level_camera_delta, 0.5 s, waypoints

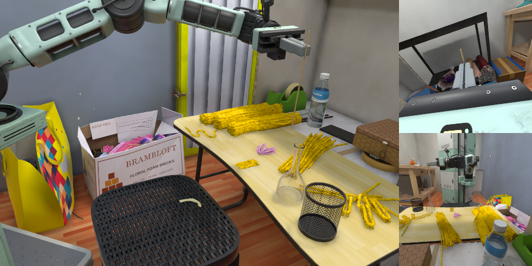R 220 109 648, 33 8 -94, -94 6 -33, 2. Camera 956, 1 43 90, 100 -3 0

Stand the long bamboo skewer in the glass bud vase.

R522502492489492503498
